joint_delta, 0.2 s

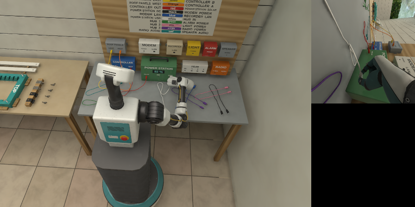R joints 20 29 89 73 -67 -109, 582 -288 890, 74 6 -67, -1 100 7, 4, tips 14 34 124, 15 61 126, 7 45 63, -10 43 56, -22 42 51. Torso joints 372. Base. Camera -605 -218 2168, 60 3 -80, 6 -100 1

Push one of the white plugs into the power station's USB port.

R536480448497490472496t503518494i503482493m500500501r500500500l501499500 B500500500
